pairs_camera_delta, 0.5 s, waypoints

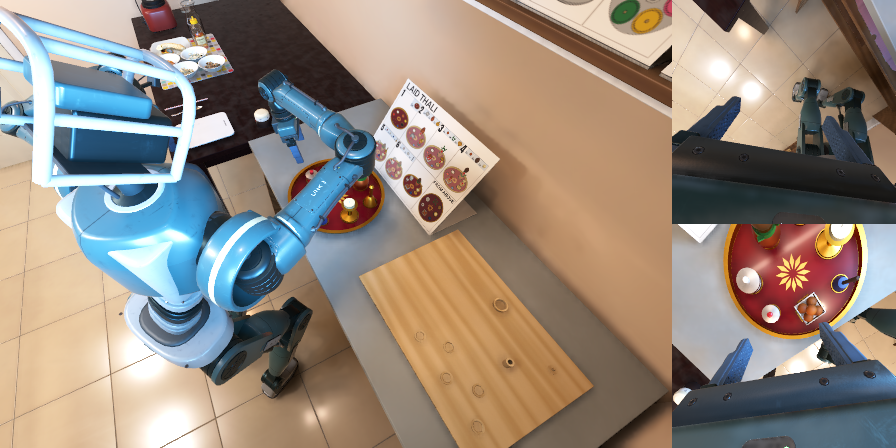R -110 -232 960, 22 54 81, 4 82 -56, 90. L -518 -245 919, 1 57 82, 85 42 -31, 110. Base. Camera 848, -1 -57 -82

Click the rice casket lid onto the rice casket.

R: position x=-36 y=+13 z=-26 rotation rx=-0.2 ry=+6.4 rz=+2.6 | base forward=+0 left=+0 turn_left=+0.0
